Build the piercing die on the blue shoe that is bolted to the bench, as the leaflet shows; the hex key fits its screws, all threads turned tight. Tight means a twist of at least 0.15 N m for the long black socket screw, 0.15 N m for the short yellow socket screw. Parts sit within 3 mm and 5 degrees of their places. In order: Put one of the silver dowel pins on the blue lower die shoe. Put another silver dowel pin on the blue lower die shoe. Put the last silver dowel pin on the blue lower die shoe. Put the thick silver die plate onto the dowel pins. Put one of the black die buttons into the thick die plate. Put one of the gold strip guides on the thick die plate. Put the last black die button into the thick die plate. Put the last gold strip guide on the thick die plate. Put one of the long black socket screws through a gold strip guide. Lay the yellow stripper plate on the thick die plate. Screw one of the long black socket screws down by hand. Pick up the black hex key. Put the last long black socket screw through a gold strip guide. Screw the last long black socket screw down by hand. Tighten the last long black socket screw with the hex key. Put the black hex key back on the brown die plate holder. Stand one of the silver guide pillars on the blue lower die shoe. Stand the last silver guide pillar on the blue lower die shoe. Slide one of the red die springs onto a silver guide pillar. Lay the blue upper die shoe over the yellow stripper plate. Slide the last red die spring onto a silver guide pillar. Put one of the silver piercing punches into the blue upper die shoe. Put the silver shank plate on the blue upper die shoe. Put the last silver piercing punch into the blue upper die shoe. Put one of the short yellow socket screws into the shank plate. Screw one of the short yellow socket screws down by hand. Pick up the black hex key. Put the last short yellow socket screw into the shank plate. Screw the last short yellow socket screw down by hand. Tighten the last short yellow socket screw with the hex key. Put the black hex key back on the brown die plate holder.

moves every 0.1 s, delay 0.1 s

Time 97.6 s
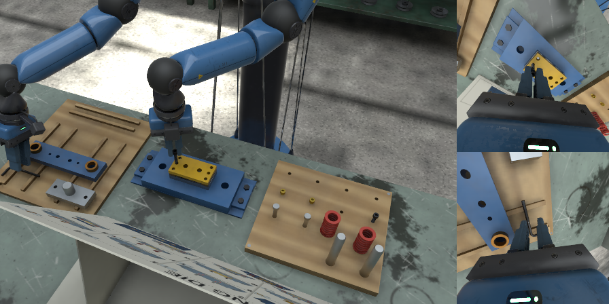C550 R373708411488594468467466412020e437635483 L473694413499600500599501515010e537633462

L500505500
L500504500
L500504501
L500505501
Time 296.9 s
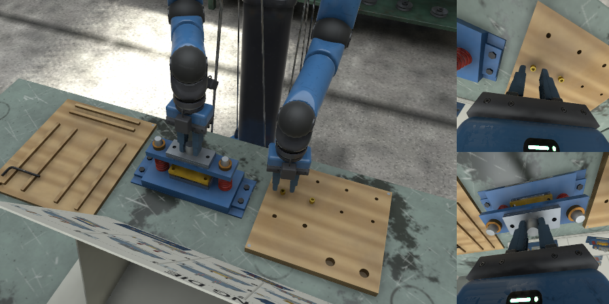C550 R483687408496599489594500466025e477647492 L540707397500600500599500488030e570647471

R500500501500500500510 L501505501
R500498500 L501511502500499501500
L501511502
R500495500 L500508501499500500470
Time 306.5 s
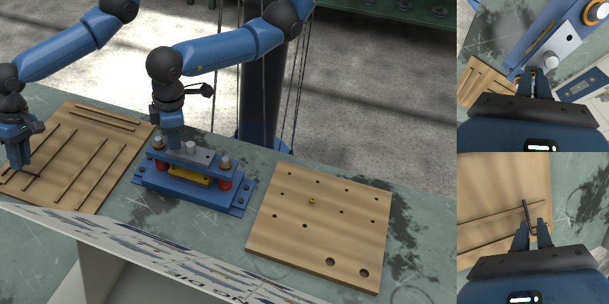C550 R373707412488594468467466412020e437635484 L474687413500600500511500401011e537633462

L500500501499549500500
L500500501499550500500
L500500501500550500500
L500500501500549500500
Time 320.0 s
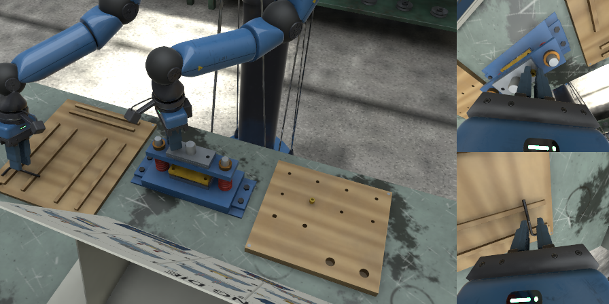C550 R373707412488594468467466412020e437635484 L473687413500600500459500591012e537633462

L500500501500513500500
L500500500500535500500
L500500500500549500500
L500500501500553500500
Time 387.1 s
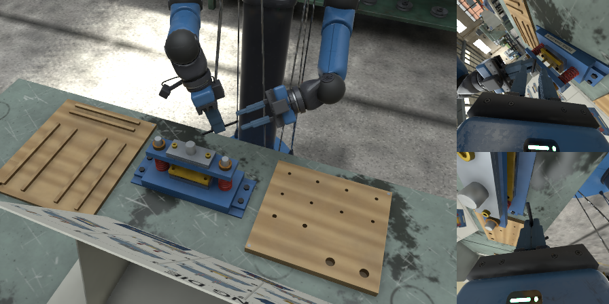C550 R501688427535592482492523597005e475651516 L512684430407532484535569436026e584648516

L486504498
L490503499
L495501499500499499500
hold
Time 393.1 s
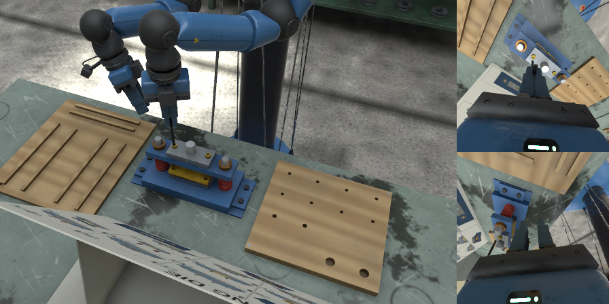C550 R451685442535592482491523597022e474651518 L473667411500600499599500513005e534630459

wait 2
L500501503
L500502506
L499502506
L499502504
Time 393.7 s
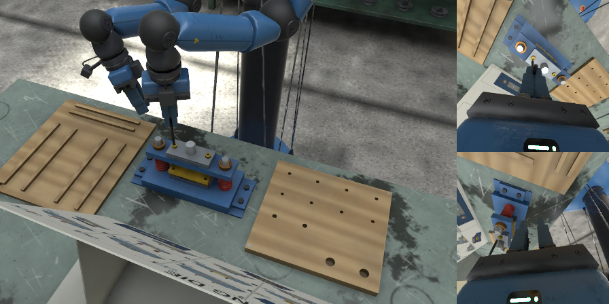C550 R451685442535592482491523597022e474651518 L473667413500600499599500513005e534630460

L500502502
hold
L500501500
L500502500
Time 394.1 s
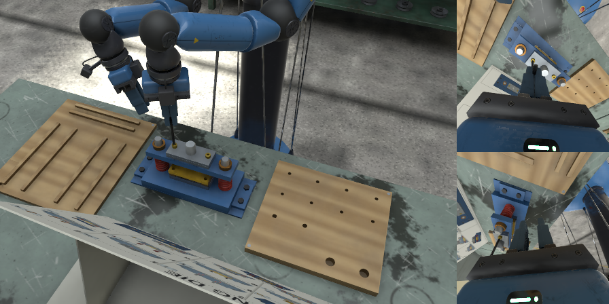C550 R451685442535592482491523597022e474651518 L473668414500600499599500513005e534631461

L500503501
L500502501
L501502501
hold
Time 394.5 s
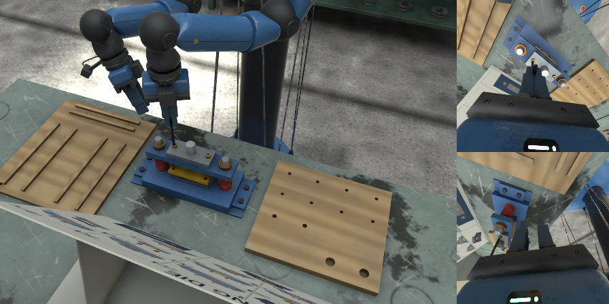C550 R451685442535592482491523597022e474651518 L473669414500600499599500513005e534631461

hold
L501501501
L501501502
hold
L499501501
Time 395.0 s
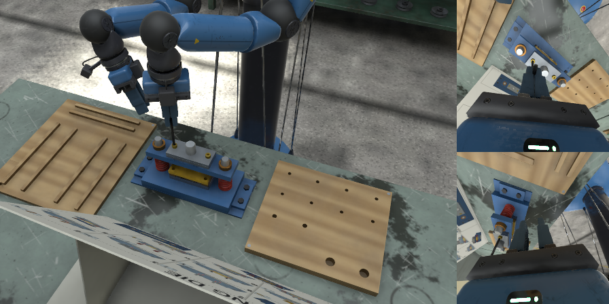C550 R451685442535592482491523597022e474651518 L473669414500600499599501513005e535631461

hold
L500501500
hold
L501501499
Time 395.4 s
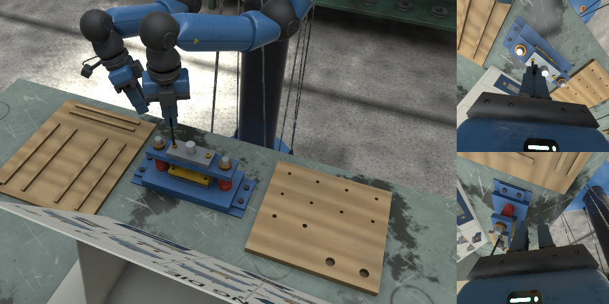C550 R451685442535592482491523597022e474651518 L473669414500600499599500513005e534631461

L502501500
hold
L501501502
hold
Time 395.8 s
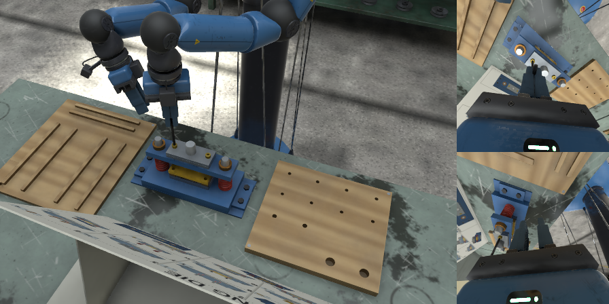C550 R451685442535592482491523597022e474651518 L473669414500600499599500513005e535631461

L500500501501506500500
L500500501501512500500
L500501501501514500500
L501501501501514500500
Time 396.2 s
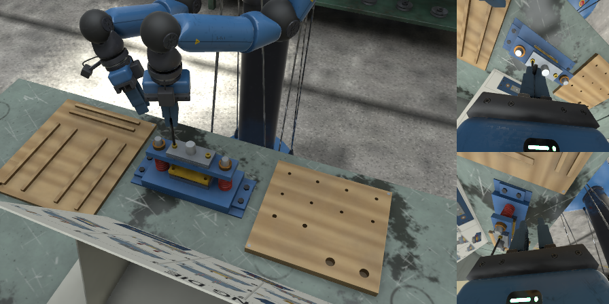C550 R451685442535592482491523597022e474651517 L473669414500600499600500501005e535631461

L501501500500514500500
L501501500500514500500
L500500500501514500500
L500499500501514500500
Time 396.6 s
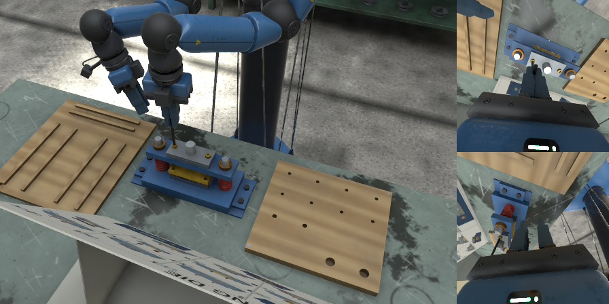C550 R451685442535592482491523597022e474651518 L474670414499600499598500480005e535631461

L500499501500515500500
L501499501500514500500
L500499501500511500500
L500499501500495500500
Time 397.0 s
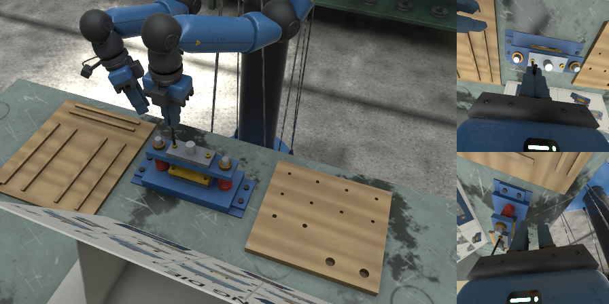C550 R451685442535592482491523597022e474651518 L474670414500600500592500460005e535631461

hold
L500500500
L500500500
hold
L500499500500498500500
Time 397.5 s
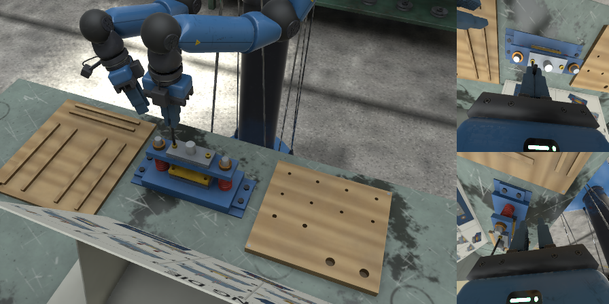C550 R451685442535592482491523597022e474651518 L474670414500600499594500467005e535631461

L500499500500494500500
L500498500500493500500
L500495500500496500500
L500494500
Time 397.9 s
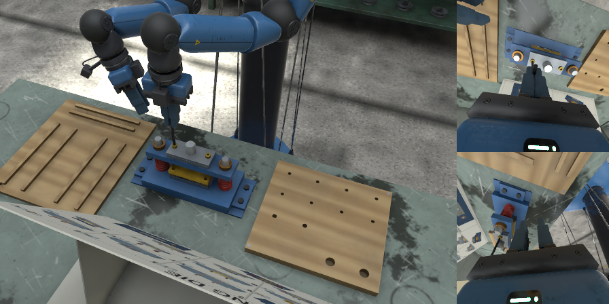C550 R451685442535592482491523597022e474651518 L474669414500600500596500473005e535631461

L500494500
L503492499499500501500
L508488495498501503500
L516487490497502504500
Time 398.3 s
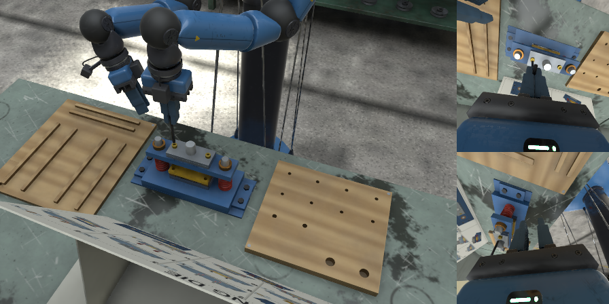C550 R451685442535592482491523597022e474651518 L475666413499600498597501474005e536632461

L523488486495503506500
L528494483495503505500
L530502484498503501500
L525508487501503498500
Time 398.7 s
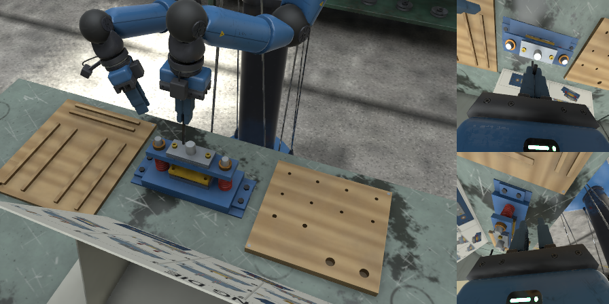C550 R451685442535592482491523597022e474651517 L483662408491599493595506470005e542635461

L517511491502502497500
L510510494501501497500
L506506497501501498500
L504503499501501499500
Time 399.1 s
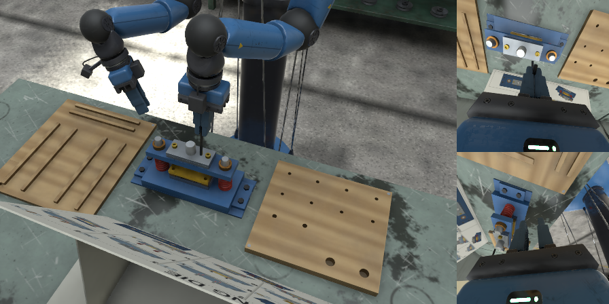C550 R451685442535592482491523597022e474651518 L492666403495600495594503467005e546637460

hold
hold
hold
hold
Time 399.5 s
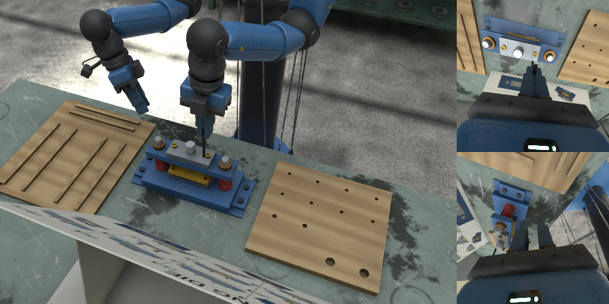C550 R451685442535592482491523597022e474651518 L493667403495600496594503466005e547637460

hold
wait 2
L501500501500500499500
hold
hold
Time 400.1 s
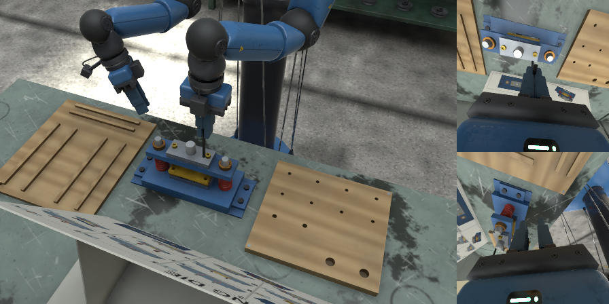C550 R451685442535592482491523597022e474651518 L493667403496600496594502466005e546637460

hold
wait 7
L500501502501500499500
L501501503
L501500502501500499500
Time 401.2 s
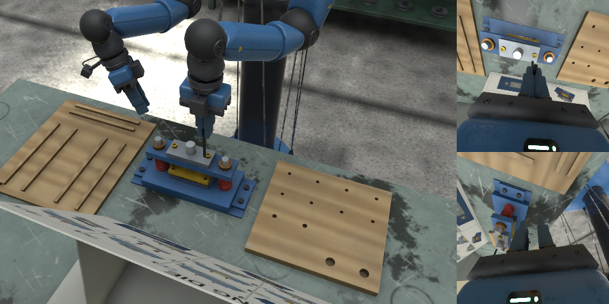C550 R451685442535592482491523597022e474651518 L493667404497600497594502466005e546637460

L501500501
hold
hold
L500500501
L500501502
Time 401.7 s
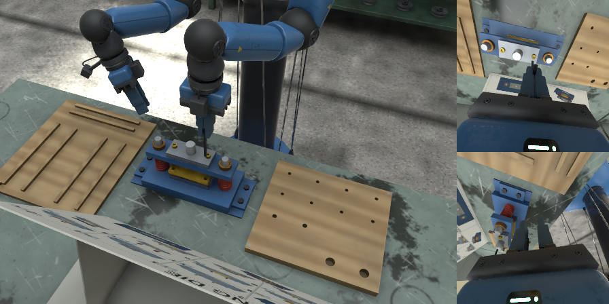C550 R451685442535592482491523597022e474651518 L493667404498600497594501466005e546636460

hold
hold
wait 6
L500499500500496500500
L499499501500492500500
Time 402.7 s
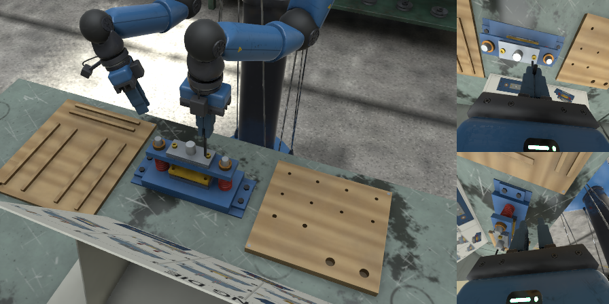C550 R451685442535592482491523597022e474651518 L493668404498600497594501466005e546637460

L499499501500494500500
L500499500
hold
hold
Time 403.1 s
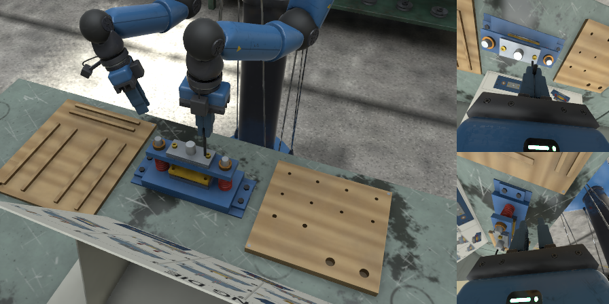C550 R451685442535592482491523597022e474651518 L493667405498600497596501474005e546637460

L499499500
R497500500500501500500 L496499499 B498500503
R494500501500502500500 L492500498500501500500 B496500508
R491499501500502500500 L488500498500503500500 B493500513
R490499502500503500500 L485499498500504500500 B491500516
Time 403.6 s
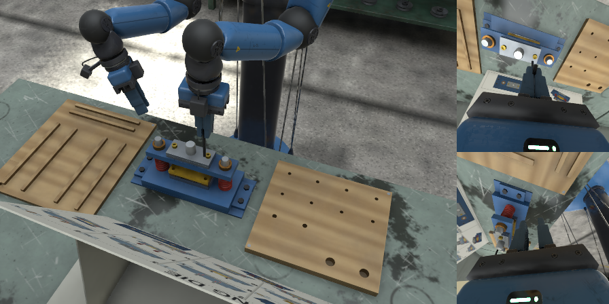C550 R451686442535592482492522597022e474651517 L493668404498600497597501474005e546636460

R489499502500504500500 L484499497499503501500 B490500517
R489500502500503500500 L485499497499503501500 B491500516
R490500501500502500500 L487499497500503500500 B493500514
R493500500500502500500 L491500497 B495500510
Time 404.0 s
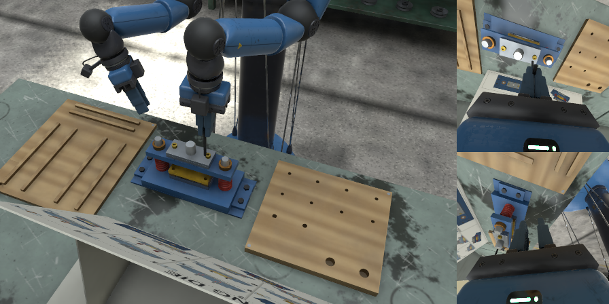C550 R451685443535592482491523597022e474651517 L493667405498600497597501474005e546632463

L495500497500501500500
hold
R500500499 L500500500
hold
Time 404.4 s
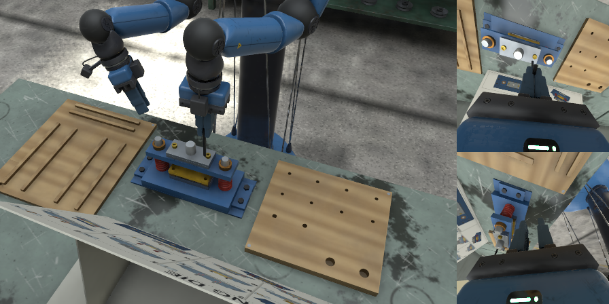C550 R451685442535592482492523597022e474651517 L493667404498600497596501474005e545631463

hold
hold
L501499500501500499500
L501498499502500498500
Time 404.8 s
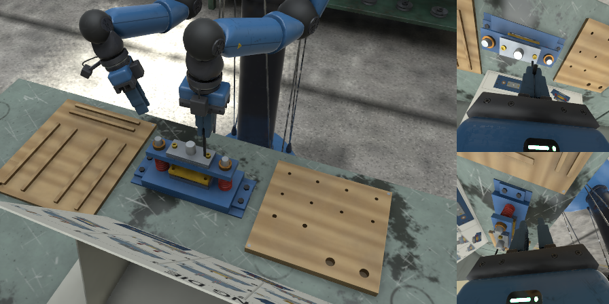C550 R451685442535592482492523597022e474651517 L493667404498600497596501474005e545631463

L501498498502500499500
hold
L500499499501500500500
hold
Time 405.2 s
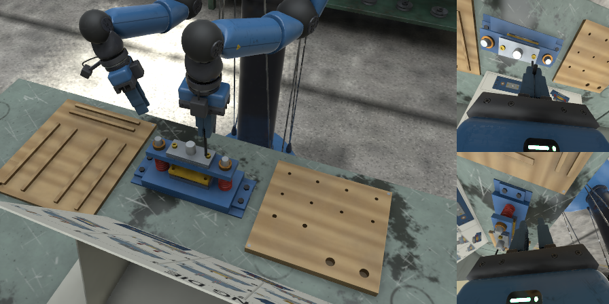C550 R451685442535592482492523597022e474651517 L493667404499600499597500474005e545630462

hold
hold
hold
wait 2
L502501504
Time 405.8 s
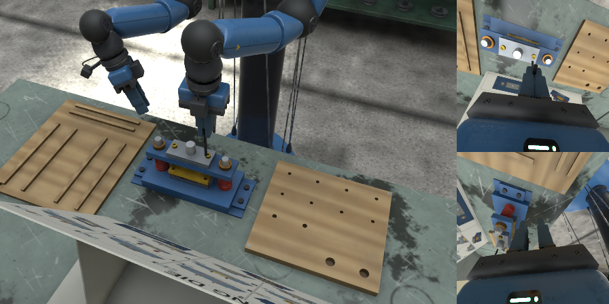C550 R451685442535592482492523597022e474651517 L493667404499600500597500474005e544629461

L504502508
L503502507
L501501504
L501502503
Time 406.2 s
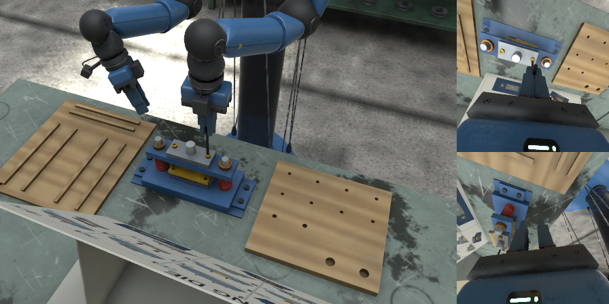C550 R451685442535592482492523597022e474651517 L494667406499600500597501474005e546631463

L500502501
L500502500
L500502500
L500503500
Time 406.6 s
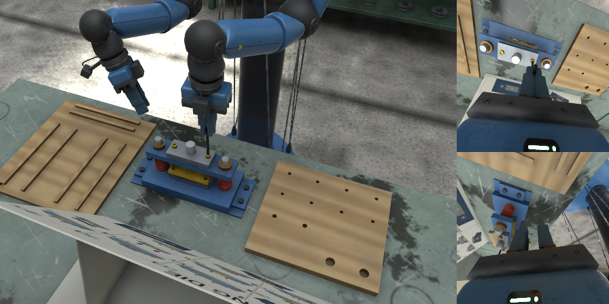C550 R451685442535592482492523597022e474651517 L494669406499600500597500474005e546632464

L500502500
hold
hold
L499501500
hold
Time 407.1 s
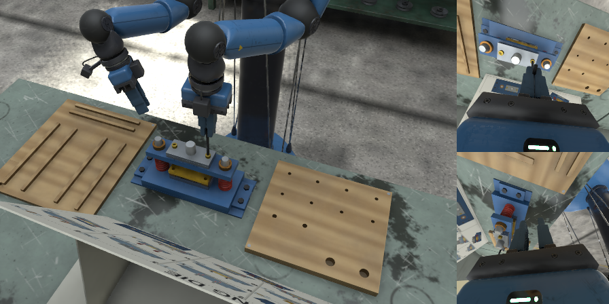C550 R451685442535592482492523597022e474651517 L494669406499600500597500474005e546632464

L500501499
L500501499500500500500
L501501499
L502501500
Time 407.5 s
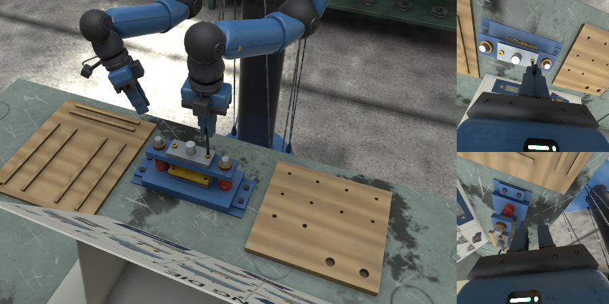C550 R451685442535592482492523597022e474651517 L494669406500600500597500474005e546631464

L501501501
hold
L500500502
L499500502
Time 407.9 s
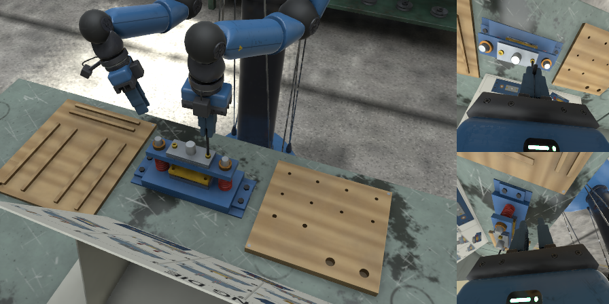C550 R451685442535592482492523597022e474651517 L494669406499600499597500474005e546632464

L499500501
L499501500501501500500
L500501500501506500500
L501501500501512500500
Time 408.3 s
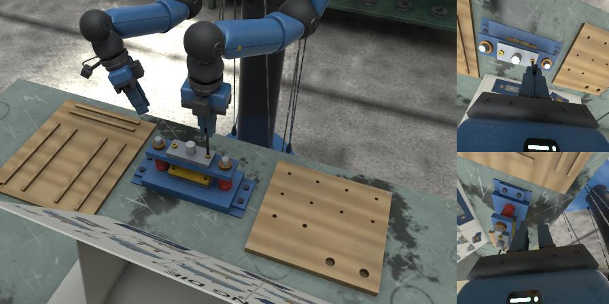C550 R451685442535592482492523597022e474651517 L494669406500600499596500473005e546631464

L501501500501514500500
L501501500500514500500
L501500500500514500500
L501499500500514500500
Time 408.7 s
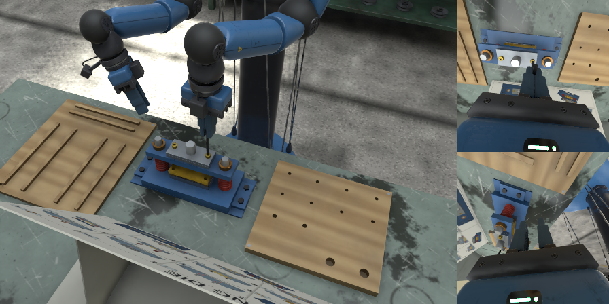C550 R451685442535592482492523597022e474651517 L494670406500600500589500455005e546632464

L501499500500515500500
L501499500500515500500
L501499500501515500500
L501499500501514500500
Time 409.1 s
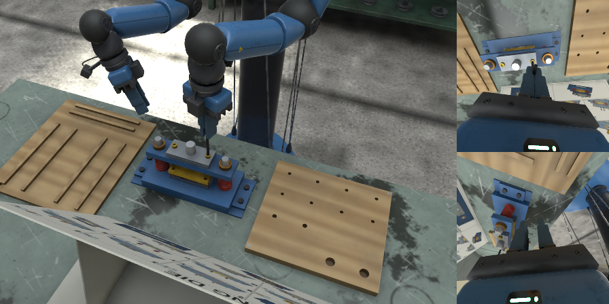C550 R451685442535592482492523597022e474651517 L495670406500600500578500437005e546632464

L500499501500511500500
L500499501500508500500
L500499500500497500500
hold
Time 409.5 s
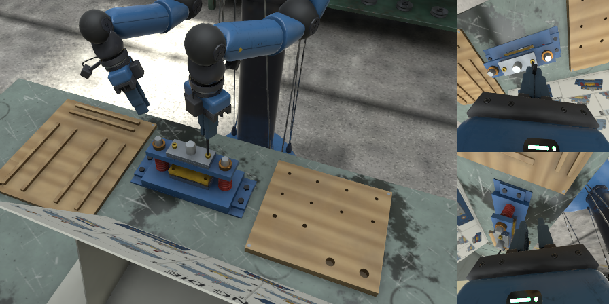C550 R451685442535592482492523597022e474651517 L495670406500600500567500426005e546631464

hold
hold
hold
L500500501500496500500
L500499501500492500500
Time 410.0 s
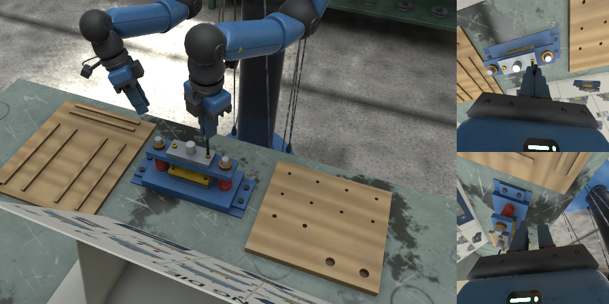C550 R451685442535592482492523597022e474651517 L495669406500600500570500429005e546631463

L500497501500494500500
L500494500
L500493500
L501494501500500501500
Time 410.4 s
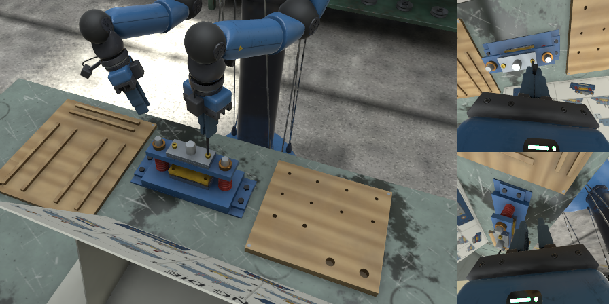C550 R451685442535592482492523597022e474651517 L495668406500600500576500435005e546631463

L503495504500500504500
R502499500 L505496509499499509500
R512498497 L508499515498499516500
R523497494 L511504521498498522500
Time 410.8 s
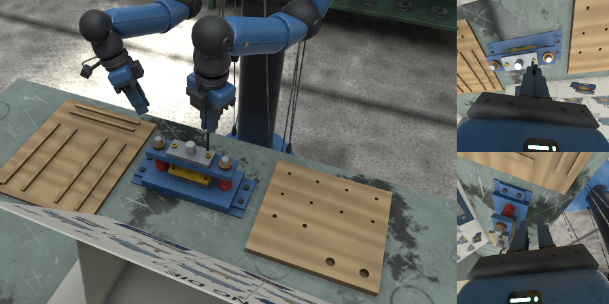C550 R451685442535592482492523597022e474651517 L496666408493600499576505435005e549634465

R536496491 L510510521498498527500
R545496488 L508516518497498530500
R549495486 L507522518496498533500
R550495486 L507525520496497535500
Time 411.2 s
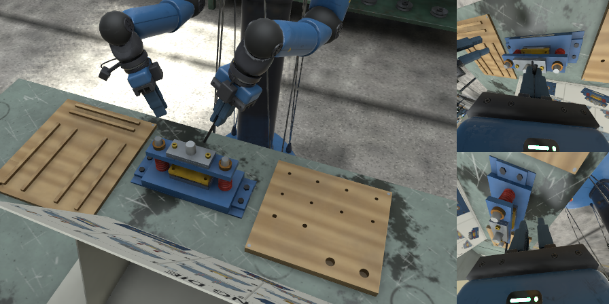C550 R466684438535592482491522597022e476651519 L500670416455589495570532436005e567646482

R549495486 L509524521497497535500
R547495486 L510522520497497533500
R540496488 L509519516497497528500
R530497491500500500500 L507515512497497522500
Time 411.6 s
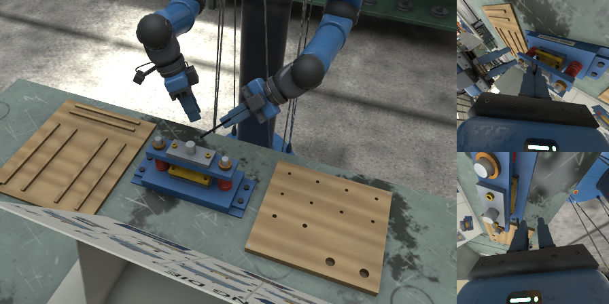C550 R488682432535592482491522597022e476651519 L503681425417555488548560436005e583651506

R519498494 L505509507498498514500
R510499496 L503504504499499507500
R504499498 L500502502500500503500
R502499499 L499501502500500502500
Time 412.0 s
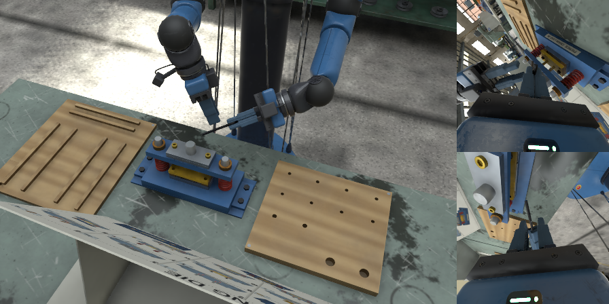C550 R497681429534592482491522597022e477651516 L506685429407533484536568436005e586651513

L500500501
hold
hold
hold
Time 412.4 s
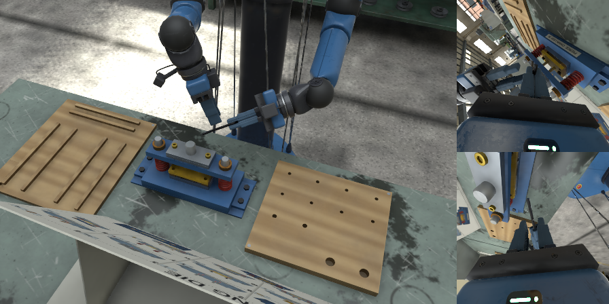C550 R498681429535592482491522597022e477651516 L506686429407532484534568436005e586651513

R503507499
R505515497499499500500
R506516496
R505513497 L500499500
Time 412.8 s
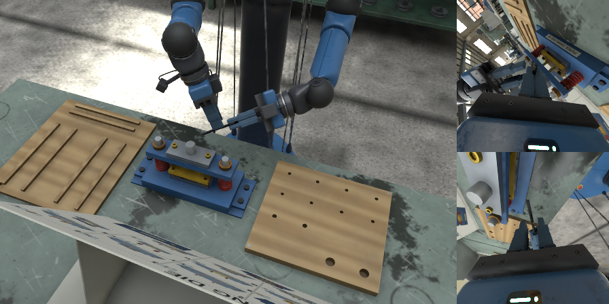C550 R500685428535592482490523597022e477651516 L506686429407532484535568436005e586651513

R503507498
hold
hold
R500500500500500500478
hold
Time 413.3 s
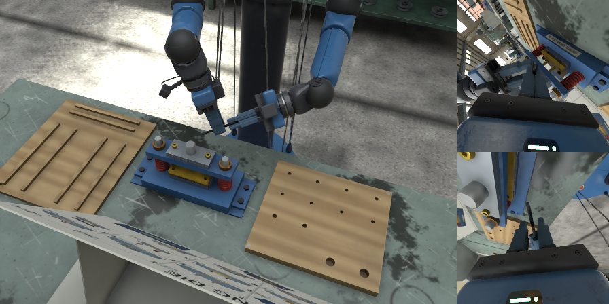C550 R501688427535592481491523597022e477651516 L506686429407532484534568436005e586651513

hold
hold
hold
hold
